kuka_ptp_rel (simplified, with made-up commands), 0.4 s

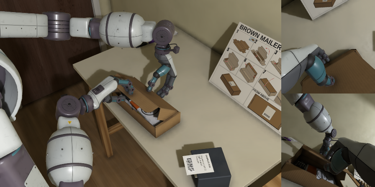R joints 11 27 -51 131 -54 -67 67, 503 -26 947, 69 -2 -72, 72 -3 69, 18, tips 21 39 153, 29 77 155, 5 77 154. L joints 71 17 -70 73 69 -93 52, 655 -37 881, -72 -6 -69, -69 3 72, 66, tips 21 -14 153, 30 -101 155, 6 -101 155. Torso joints 549. Base. Camera 49 -804 1762, 42 61 -67, 79 -61 -7

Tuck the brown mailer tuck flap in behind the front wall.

R: PTP_REL {A1 -0.98, A2 1.51, A3 -0.86, A4 -3.34, A5 -4.88, A6 4.00, A7 5.84}
R: GRIP(17.3)
R: SET_middle({middle_x 1.0, middle_y -1.0, middle_z 0.3})
L: PTP_REL {A1 -0.40, A2 0.88, A3 0.06, A4 1.93, A5 -0.93, A6 0.27, A7 2.36}
L: GRIP(64.7)
